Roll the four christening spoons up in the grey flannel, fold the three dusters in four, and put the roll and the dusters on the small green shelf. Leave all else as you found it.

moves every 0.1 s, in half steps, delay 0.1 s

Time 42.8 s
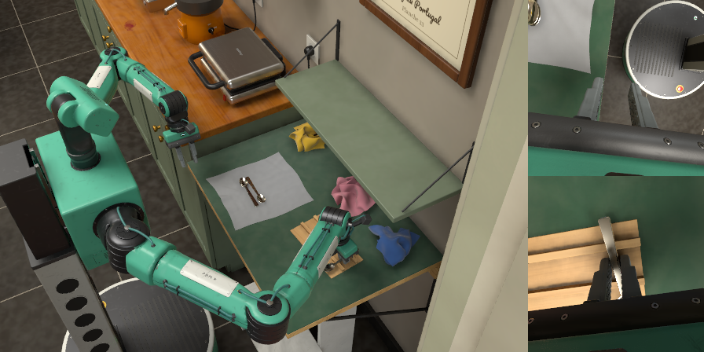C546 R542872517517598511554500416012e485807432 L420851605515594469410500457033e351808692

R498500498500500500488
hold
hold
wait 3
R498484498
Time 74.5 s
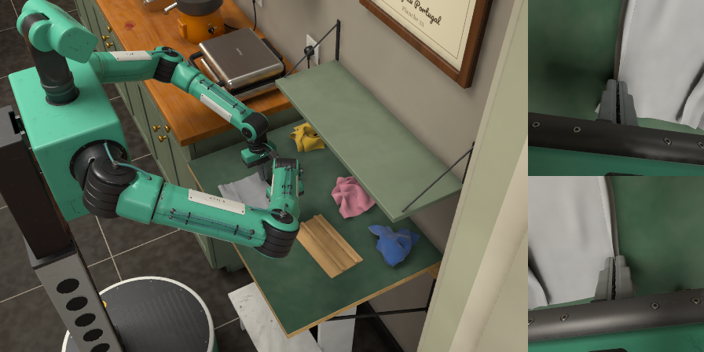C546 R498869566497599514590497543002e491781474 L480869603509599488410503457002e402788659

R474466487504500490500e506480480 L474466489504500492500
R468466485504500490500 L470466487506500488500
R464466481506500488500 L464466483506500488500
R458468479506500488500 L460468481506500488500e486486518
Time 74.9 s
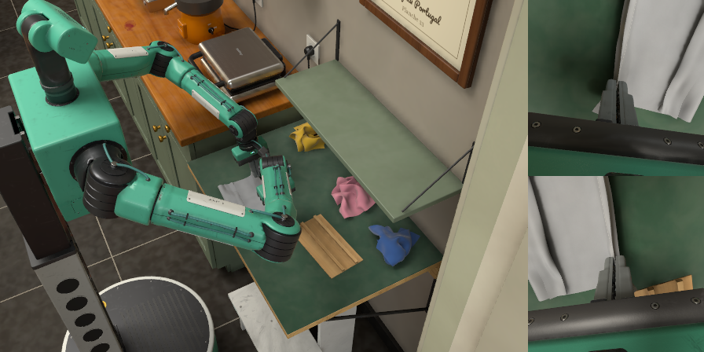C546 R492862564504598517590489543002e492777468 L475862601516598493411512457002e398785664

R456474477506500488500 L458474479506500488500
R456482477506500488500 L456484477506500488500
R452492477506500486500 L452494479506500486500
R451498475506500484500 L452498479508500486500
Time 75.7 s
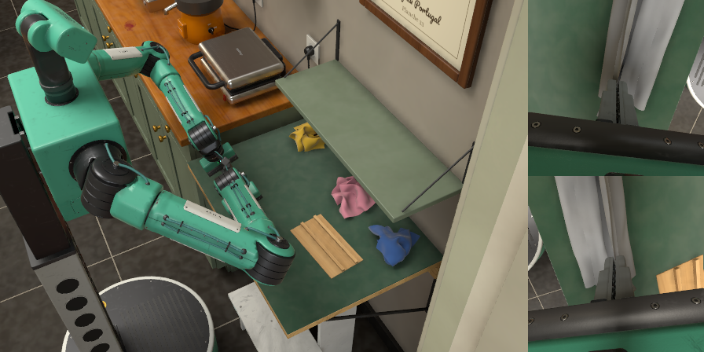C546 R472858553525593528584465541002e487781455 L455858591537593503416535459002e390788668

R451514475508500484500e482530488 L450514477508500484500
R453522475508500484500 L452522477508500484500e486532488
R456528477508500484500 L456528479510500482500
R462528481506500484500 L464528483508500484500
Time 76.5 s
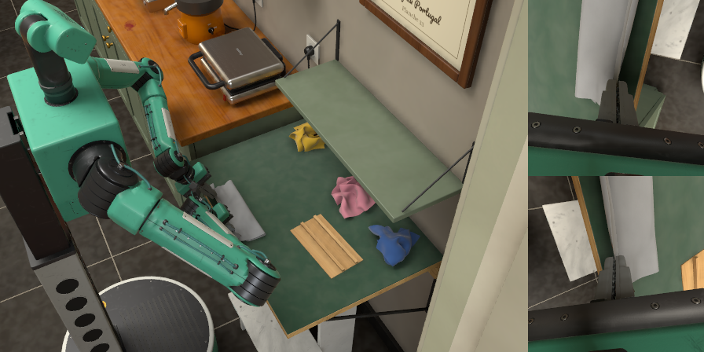C546 R456867545543583536575445536002e478795450 L440867583554583512424555464002e383802663

R488512494502500496500 L490512496502500496500
R492508496502500496500 L492510498502500496500
L494504500
L496500500
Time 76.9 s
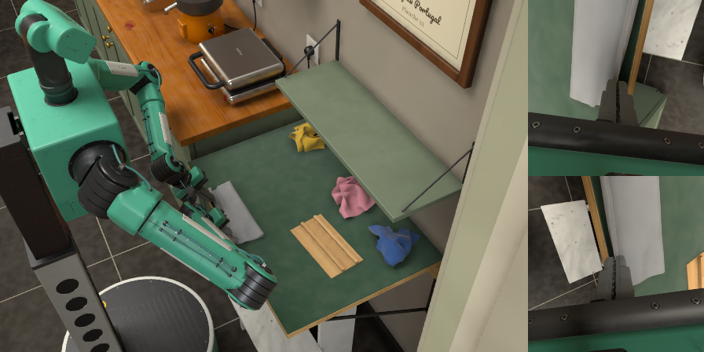C546 R454869544544581538574443535002e476798449 L438870582557581512426557465002e381804662

hold
hold
R492500496 L494498498
R488500494 L488500496
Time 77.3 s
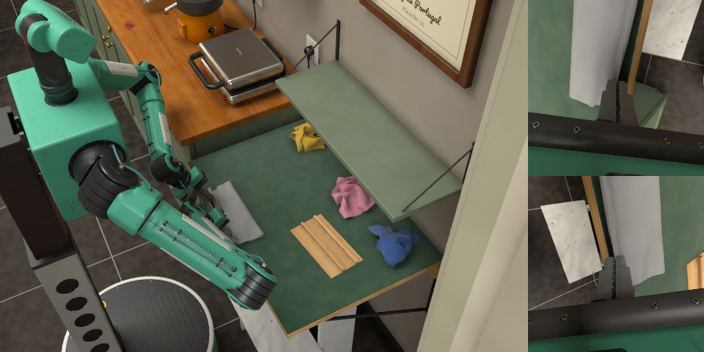C546 R454869544544581538574443535002e476798449 L438870582557581512426557465002e381804662

R486500494 L486502494
R486502494500502498510 L486502494500498498510
R488504494 L488502496
R488504494500500500521 L488504496500500500512
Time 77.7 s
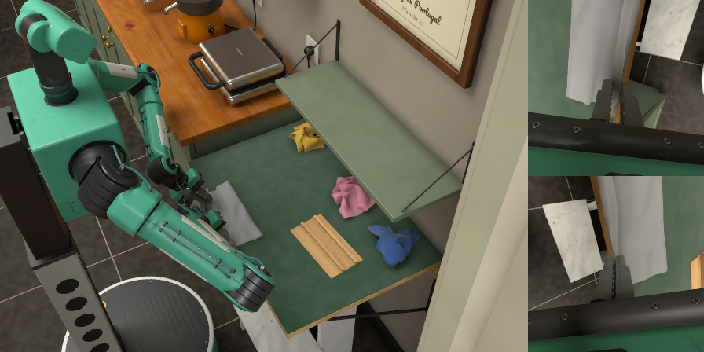C546 R451870543545581538574442535011e475799449 L435870581557581513426558464012e380806661

R488504494 L488504494e504500496
R486506494500500500504 L486506494500500500504
R480506492 L480504492
R472504487500500500503e496508502 L472504487500500500503
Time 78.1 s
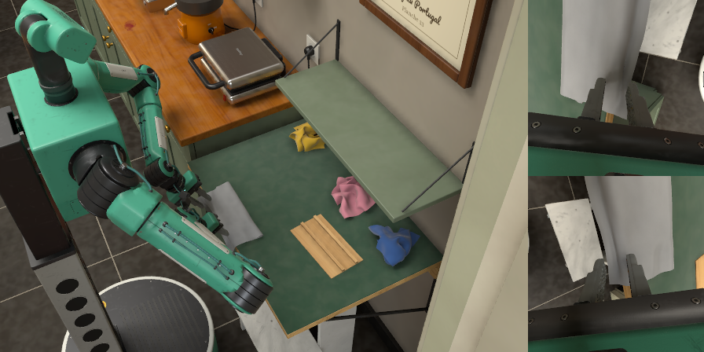C546 R449872541545581538574443535027e474800448 L433872580557581513426557464027e380807660

R470502485 L470504483
R472498489500500502515 L470500487
R486482500494500510500 L476484501494496506500
R500460514490500520515 L480466518486492514505
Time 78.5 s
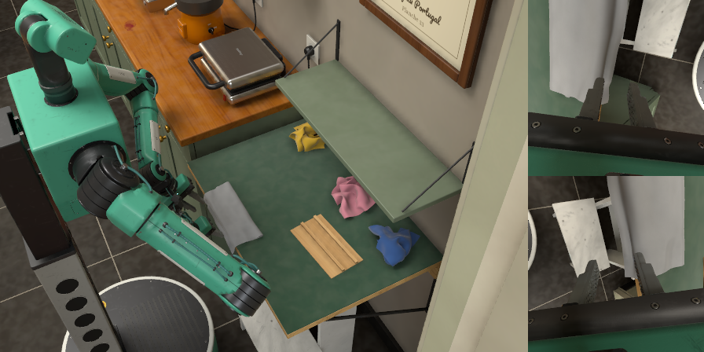C546 R443872539544582537575444535045e472802448 L426872577556582512426557464030e377809659

R507448528487500526500 L481450532480490516500e477454552
R511448536485500526504 L479442540480490516500e471444557
R513466538487498524500 L481444538480486516500e469450549
R513488536492498520504 L487454534482480516500e471460539
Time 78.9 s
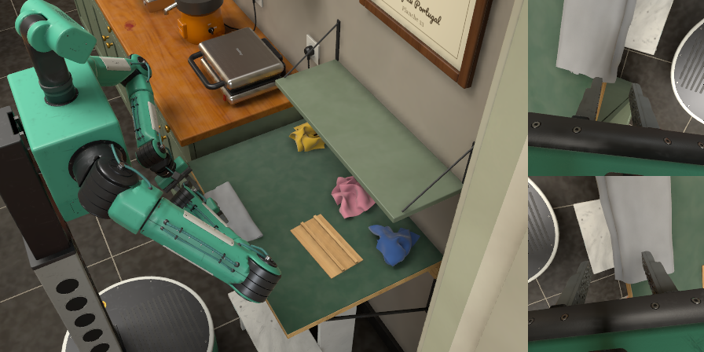C546 R445862545528592529584462540064e479796453 L423861584546589504424542451035e372801668

R515496536492498518500 L493460532484478514500e475462533
R519496538492498520504 L497460532484478514503
R521498542494500520500 L503464534482480516500
R521498544494500518504 L507466534482480516500
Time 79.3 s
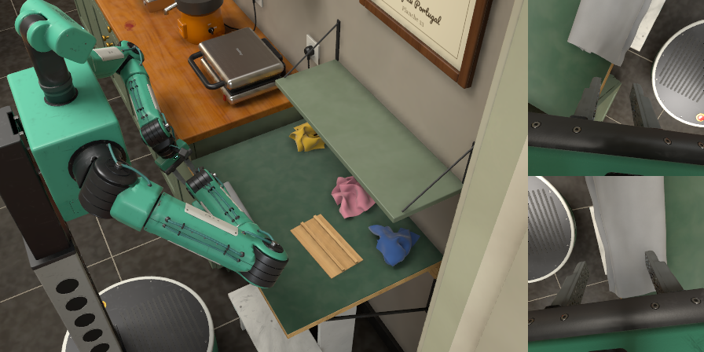C546 R449861554513596523588478543072e483792460 L422852592535593498429525434038e366792676

R523498547494498518500 L511468534484478514500
R525498547494498518504e517482546 L515472534484478514500
R527498551494498518500e515484548 L519476532482480514500
R529498549492498518500 L519480532484480514503
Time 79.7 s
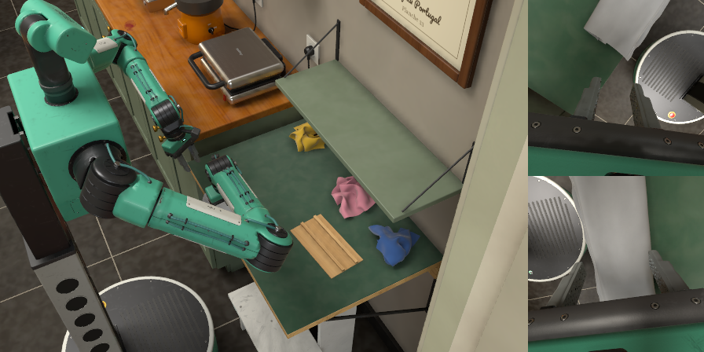C546 R455861565499598518589493544080e487789469 L425846599526596490439508421038e361784682

R517498530 L514488520490488508500
L504494504
hold
L498498496502500500500
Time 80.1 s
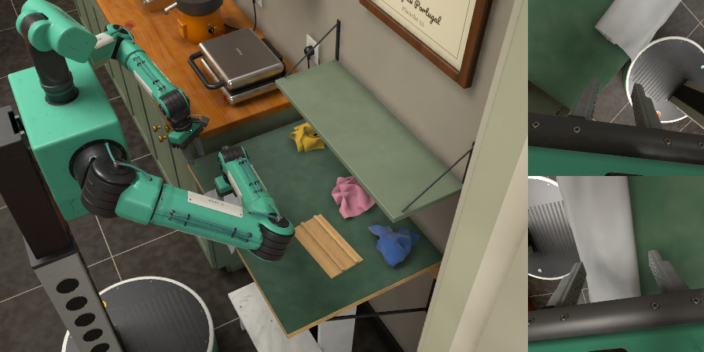C546 R458861571493599515589500545080e488787476 L427844603522596485445500416041e359780684

hold
hold
hold
hold
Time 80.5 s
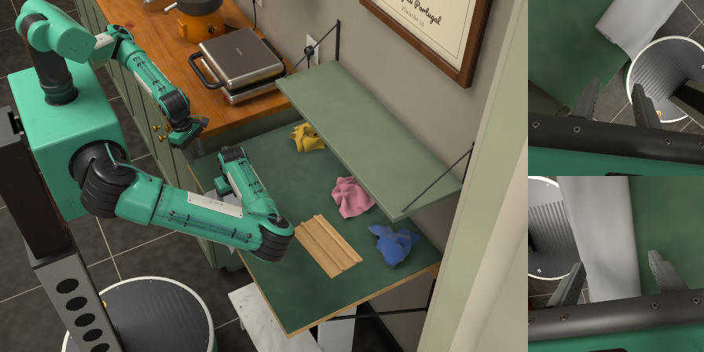C546 R458861570493599515589499545080e488787476 L427844603522597486445500416041e359781684

hold
hold
R500498496
L500498496
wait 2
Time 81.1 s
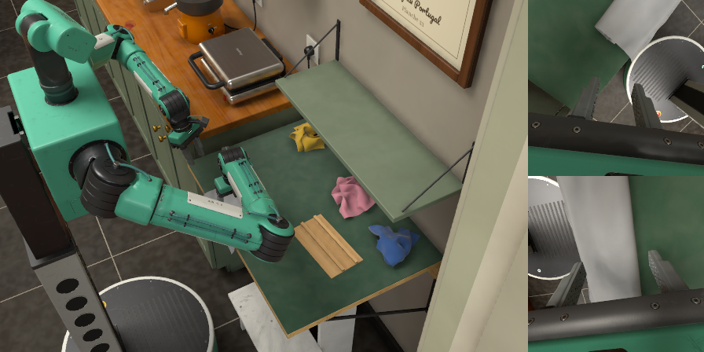C546 R458861570493599515589499545080e488787475 L427844603522597486445500416041e359781684

L498498498
hold
R500512500494500498495
R502532502484500492500
R502540504480500490492
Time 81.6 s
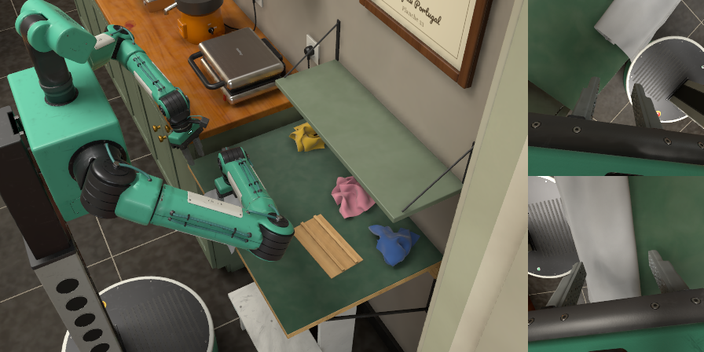C546 R459863570494599512589500545080e488788477 L427843603522597486445500416041e359781684

R502534502482500492500
R500524500488500494500
R498516498494500496500
R498512498
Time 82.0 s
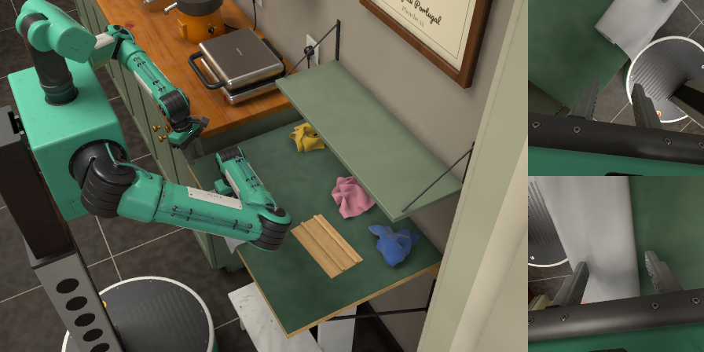C546 R459870571500600500589500545072e487790486 L427844603522597486445500416041e359781684

R500510496
R500508498
R498504498
R498502498
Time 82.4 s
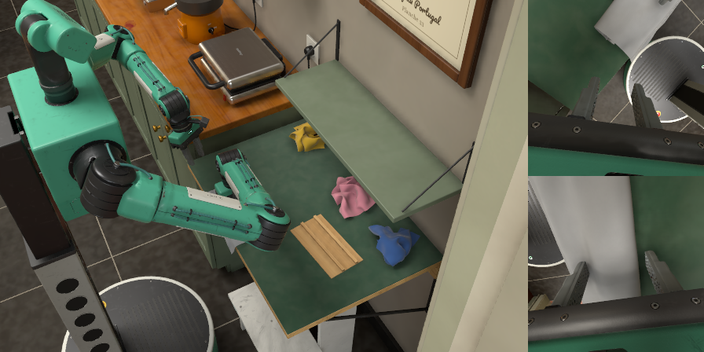C546 R459872571500600500589500545072e486791487 L427844603522597486445500416041e359781684

hold
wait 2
R498498498500500500496
hold
hold
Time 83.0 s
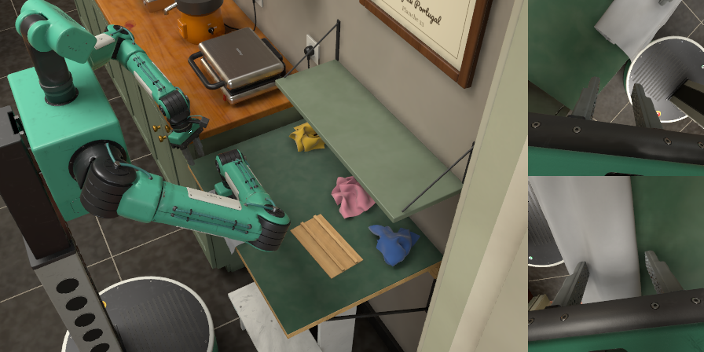C546 R459873571500600500589500545071e486792486 L427844603522597486445500416041e359781684

R500498500500500500495
hold
hold
R498500498500500500496
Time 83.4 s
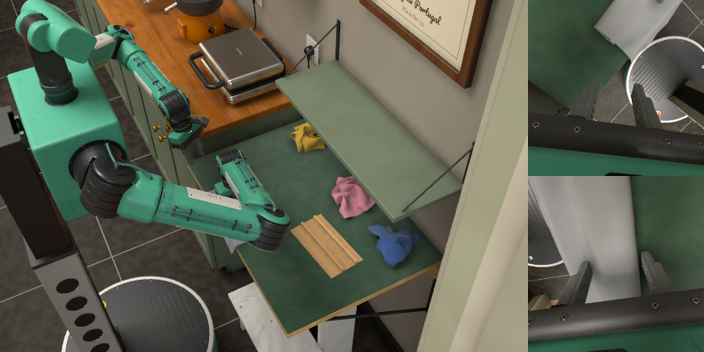C546 R459873571500600500589500545063e486792487 L427844603522597486445500416041e359781684

hold
R498498498500500500496
hold
R500498498
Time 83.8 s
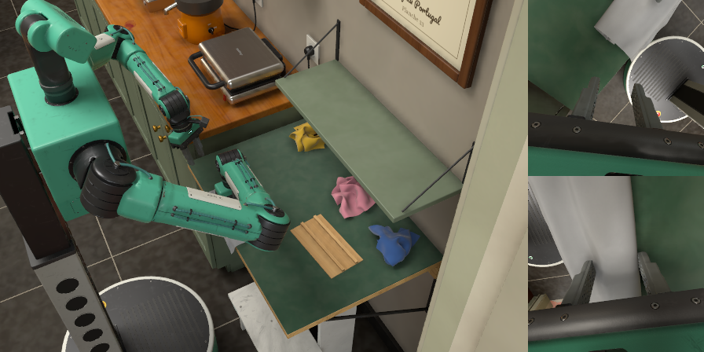C546 R459873571500600499589500545055e486792487 L427844603522597486445500416041e359781684

hold
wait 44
R498498498500500500496
hold
R498498498500500500496
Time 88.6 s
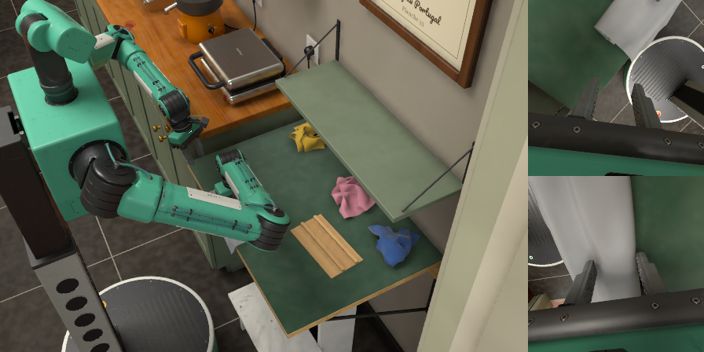C546 R459873571500600499589500545051e486792487 L427844603522597486445500416041e359781684

hold
R500500498502500498497
hold
R498498498500500500500
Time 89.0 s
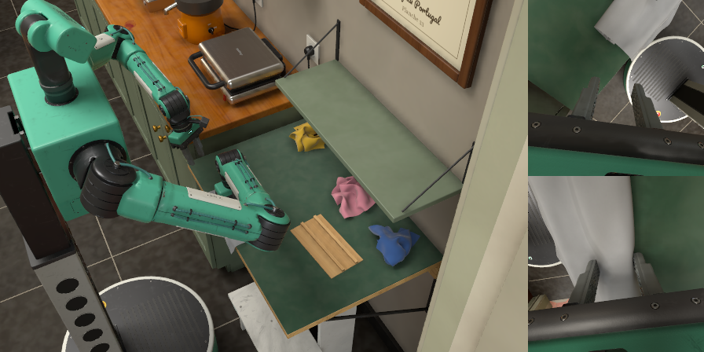C546 R459873571501600500589499545044e486792487 L427844603522597486445500416041e359781684

hold
R500498500500500500496
hold
R500498498500500500497
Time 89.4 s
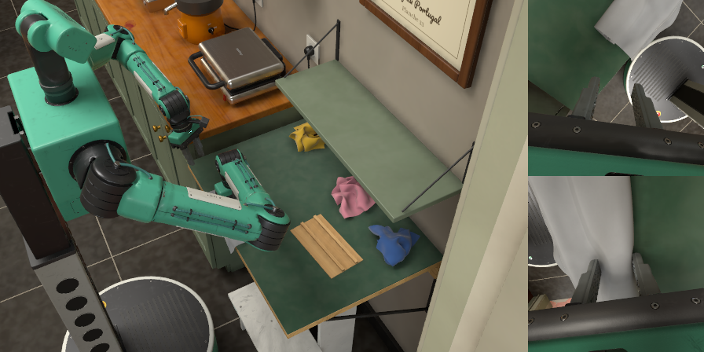C546 R459873571500600500589500545040e486792487 L427844603522597486445500416041e359781684

hold
hold
hold
R498500498500500500496
hold
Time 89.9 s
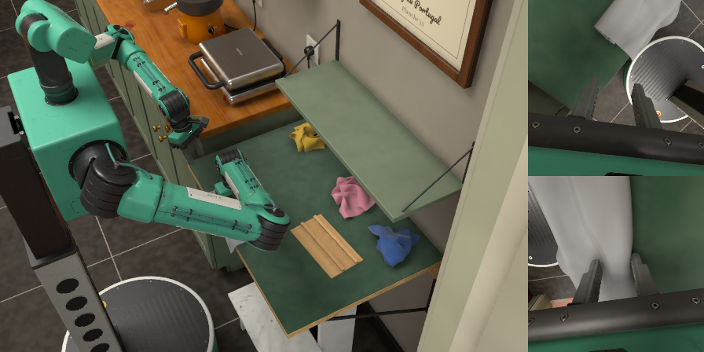C546 R459873571500600500589500545033e486792487 L427844603522597486445500416041e359781684

R498498498500500500496
hold
R500498498500500500497
hold
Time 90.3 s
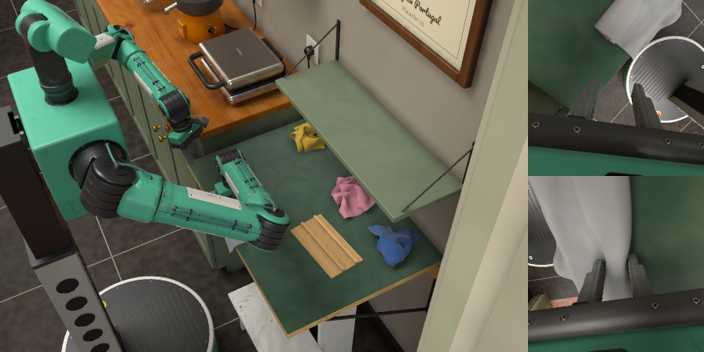C546 R459873571500600499589500545027e486792487 L427844603522597486445500416041e359781684

R498500498500500500496
hold
R498500498500500500496
hold
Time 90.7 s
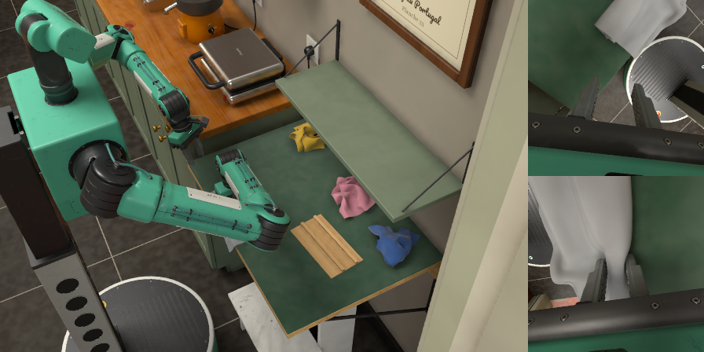C546 R459872571500600499589500545023e486792487 L427844603522597486445500416041e359781684

hold
hold
R498500498502500500496
hold
hold
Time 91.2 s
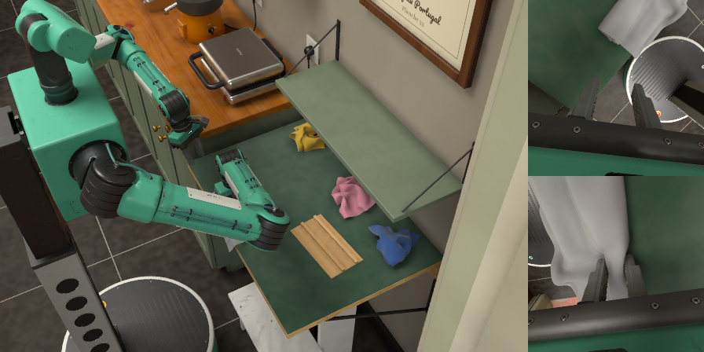C546 R459872571500600500589500545022e486792487 L427844603522597486445500416041e359781684

hold
hold
hold
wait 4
R500488498
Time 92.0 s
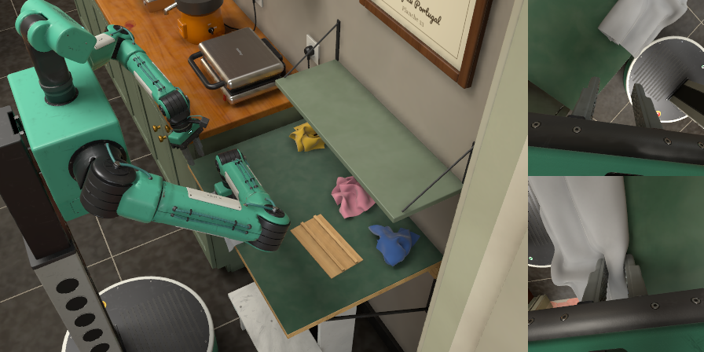C546 R459872571500600500589500545022e486792486 L427844603522597486445500416041e359781684

R502476500
R504470500500500500496
R504468500
R506466502500500500496
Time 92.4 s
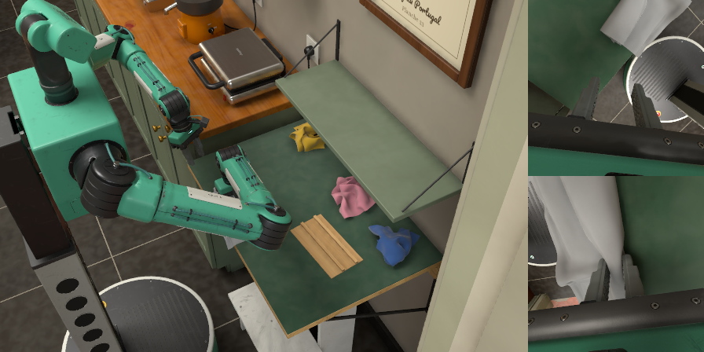C546 R460868571500600500589500545016e487790486 L427844603522597486445500416041e359781684

R508466502
R512468494500500500497e512476496
R520466484
R529466477500500500497
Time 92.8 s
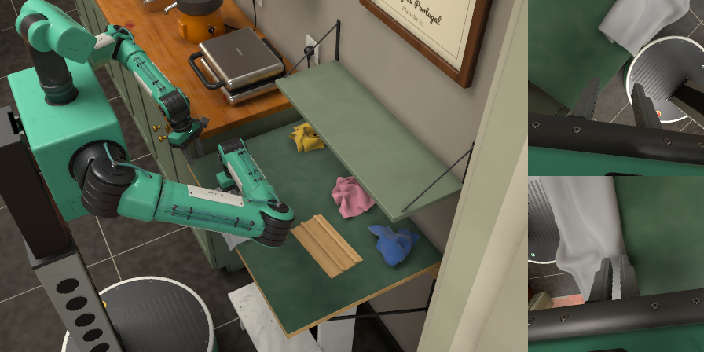C546 R462860571500600500589500545010e489786485 L427844603522597486445500416041e359781684

R520478482
R504494492500500500497
hold
R498498500
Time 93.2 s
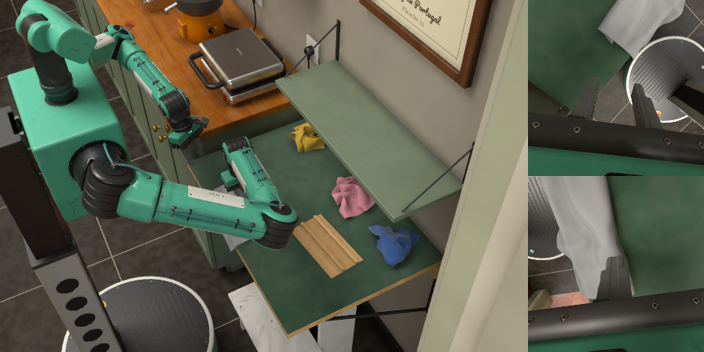C546 R466857568500600500589500545000e490782481 L427843603522597486445500416041e359781684

hold
R500498498
hold
hold
R507500474506500502516 L528512483500512500506
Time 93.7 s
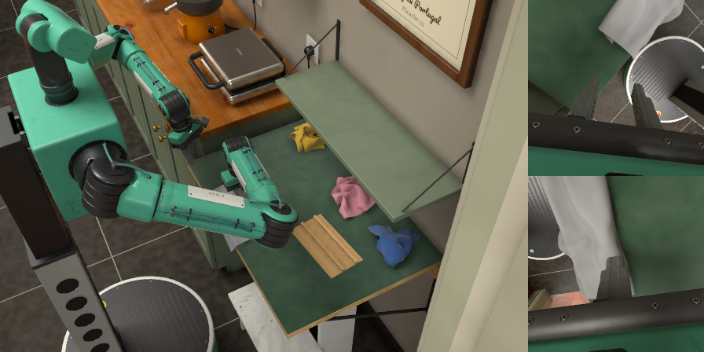C546 R466857568500600500589500545000e490782482 L427844603522597486445500416041e359781684

R513500452512500506532 L557524465500524500514
R517502444514500508500 L565530459500530500500
R517504448514500506525 L559530463500530500508
R513506458514500506500 L549530471500530498500
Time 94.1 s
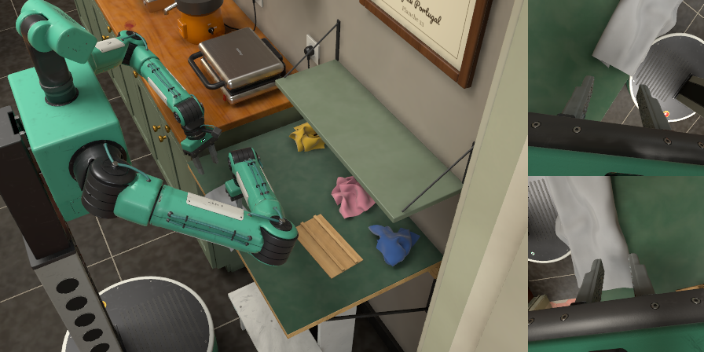C546 R469857559496600508589500545042e490782469 L439849596519597482431500427063e370784679

R507506464512500506516 L543530475500530498507
R505508472512500506500 L534532481500528498500
R506510478514500508511 L526532485500528500505
R504512486512500506500 L514532490500524500500
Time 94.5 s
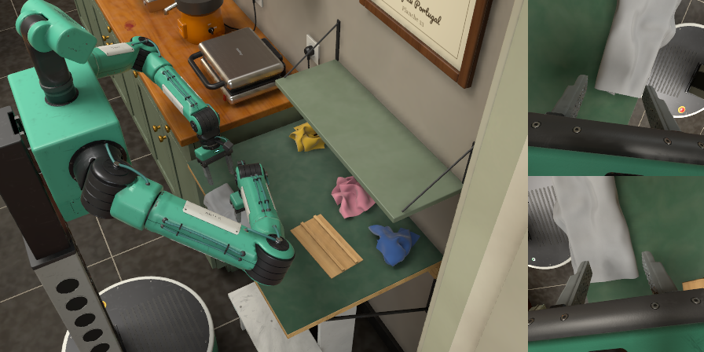C546 R471859552491598518589500545074e487781455 L448857591515597478417500445075e380787674

R500516492508500504500 L506532494500518498500
R498526498504500502500 L500536500500510498500
R498536500 L498538500e504510492
R498536500 L496534500
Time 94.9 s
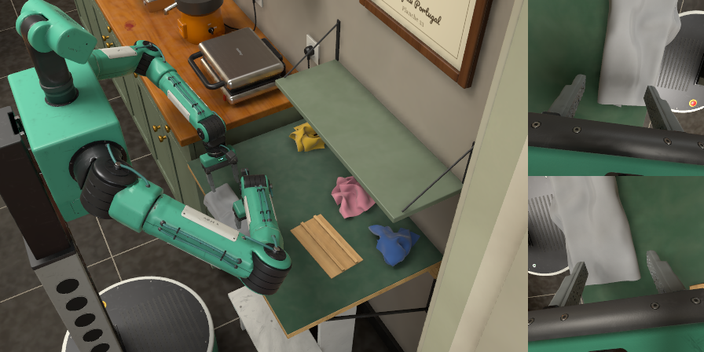C546 R472864550488597523589500545076e485783450 L449865590512597477411500455075e383789671

R498530500 L498528500
R498522500 L498522500
R496516500 L498516500
R498512500 L498510500
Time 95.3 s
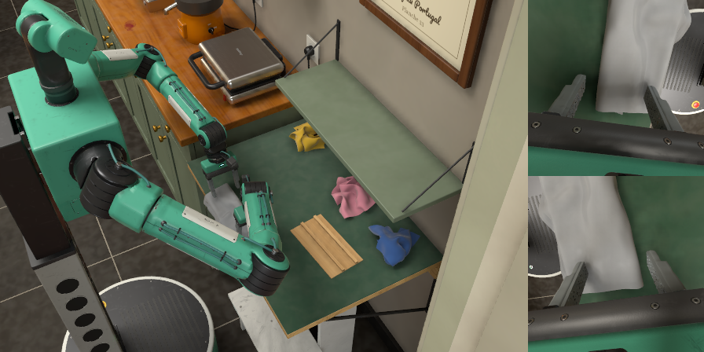C546 R472871550488597523589500545076e484786451 L449871590512597477411501455075e383792670

R498508500 L498506500
L498502500
L498500500
hold
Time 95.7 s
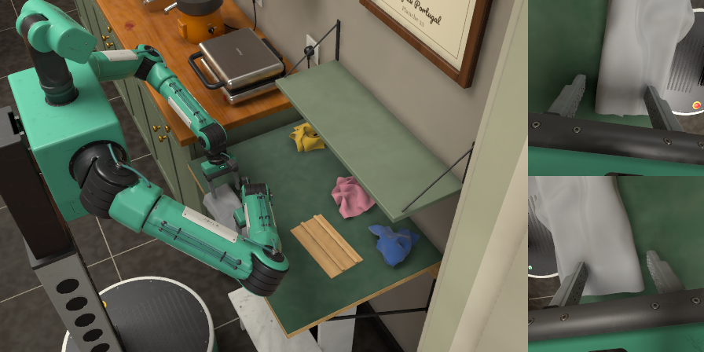C546 R471872551488597523589500545076e484787452 L449872590512597477411501455075e383792669

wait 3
R498498500
R498498502 L498498502
hold
R498498500
hold
hold
R498498500500500500490 L500498498500500500491
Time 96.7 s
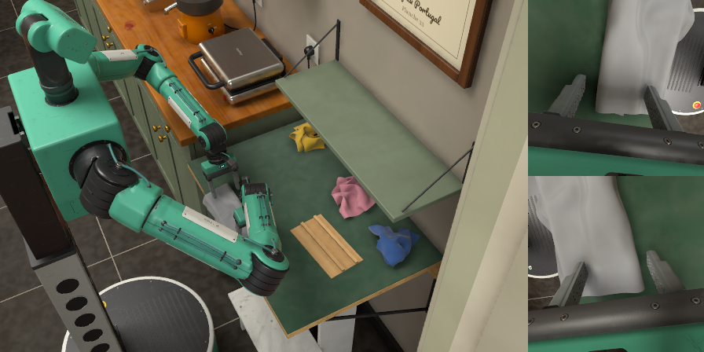C546 R471872551488597523589500545076e484787452 L449872591512597477411501455075e383792670

R496498500500500500481 L500498498500500500481
hold
R496500500 L500500500
R496500500500500500490 L500500498500500500491
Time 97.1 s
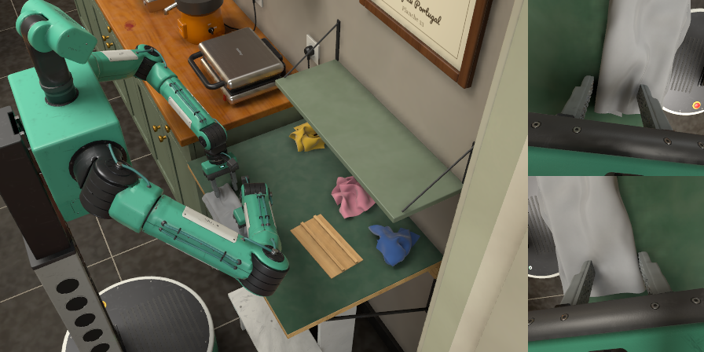C546 R471872551488597523589500545057e484787452 L450872591512597477411500455056e383792669

R496498500 L500498498
hold
hold
R496498502500500500490 L500498500500500500490
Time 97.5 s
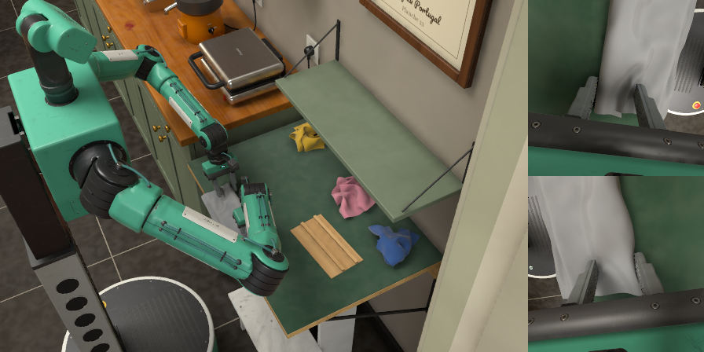C546 R471872551488597523589500545047e484787452 L450872590512597477411500455047e384792669

Re504496504
hold
L498500498
hold
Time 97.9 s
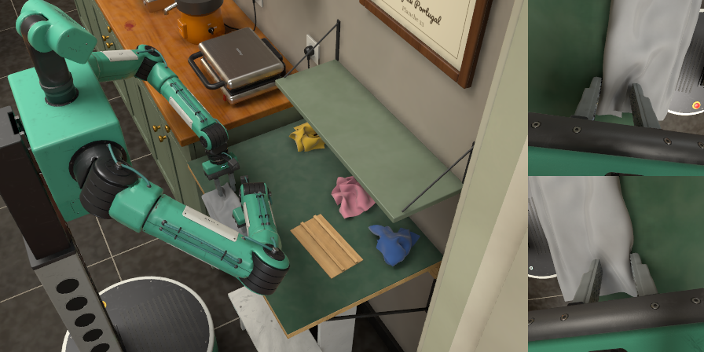C546 R470872551488597523589500545037e484787452 L450872590512597477411500455037e384792669

R498500500500500500490 L498498498500500500490
R496500500500500500490 L500498500
hold
hold
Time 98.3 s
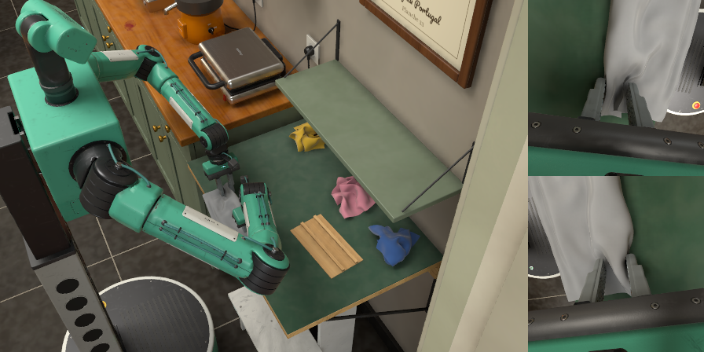C546 R470872551488597523589501545027e484787453 L450872590512597477411500455027e384792669

R498498500502500500490 L498498498500500500490
R498498500502500500490 L498498498500500500490
hold
hold
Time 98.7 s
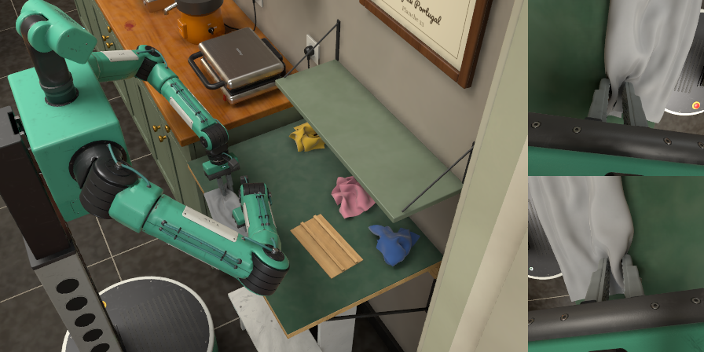C546 R470872551488596524589500545017e484787452 L450872590512597477411500455017e384793669

R498500500500500498493 L498500500500500500491
hold
L500498500
hold
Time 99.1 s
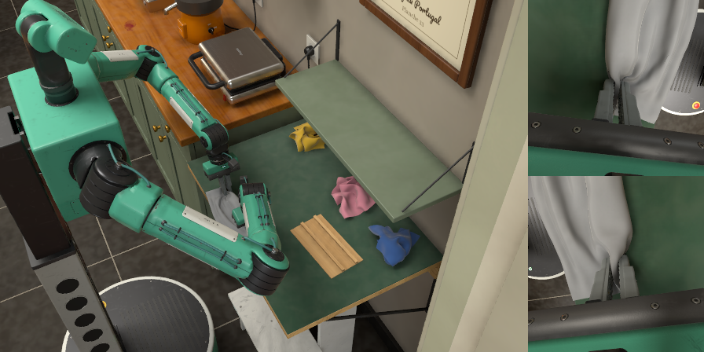C546 R470872551489597524589500545009e484787452 L450872590512597477411500455007e384793669

hold
R498500500500500500495
R498500500500500500495
hold
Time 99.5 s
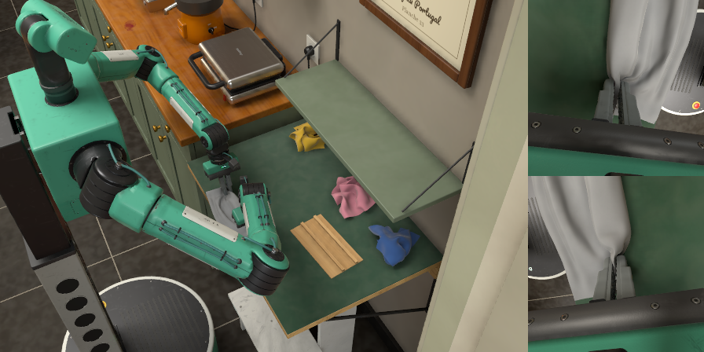C546 R470872551488597523589500545004e484787452 L451872590512597477411500455007e384792669

hold
hold
R498500498500500500490
hold
hold
hold
hold
R498500500
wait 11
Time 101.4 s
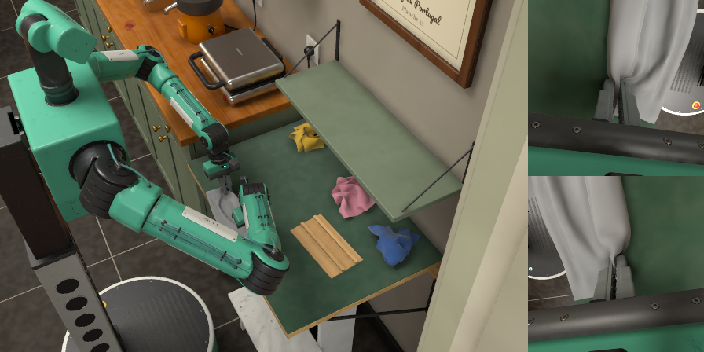C546 R470872551488597523589500545003e484787452 L451872590512597477411500455007e384792669

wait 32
R498488500 L498488500
R500478500 L500478500
R502472500 L502472500500500498495
R502470500 L504470500
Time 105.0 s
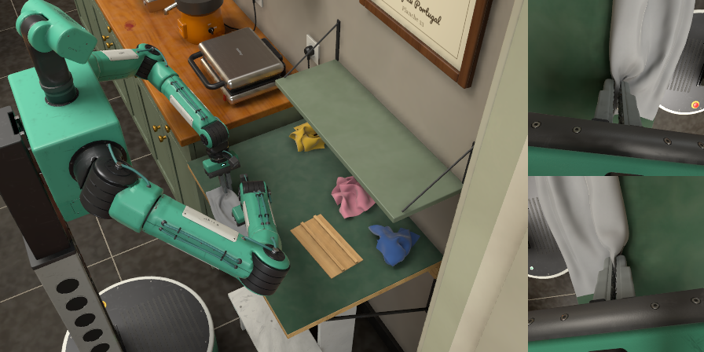C546 R470870551488597523589500545003e484786452 L451869590512597477411500455007e384792669

R504468500 L508468500
R506468500 L510468500
R510464500 L512466500
R516460498 L514462498
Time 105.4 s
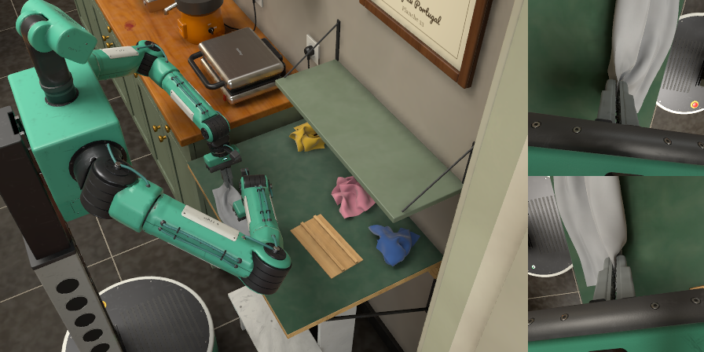C546 R472863551488596524589500545003e485783451 L453862590512596477411501455003e385789670

R522456494 L522456494
R528456491 L528454491
R532458489 L530458489
R532466485e506472488 L532466485e536482487
